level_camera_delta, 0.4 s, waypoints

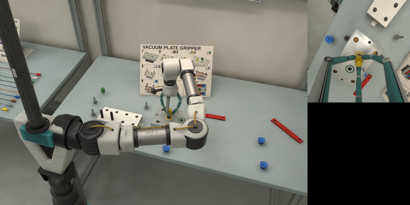R 55 1129 1123, 0 100 0, 23 0 97, 21, tips 0 -17 198, 15 9 198, -15 9 199. Base. Camera 1246, -2 68 73, 100 2 0

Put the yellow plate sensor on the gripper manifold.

R499514500500500500485t500512496i484491494m517489493 B500500500
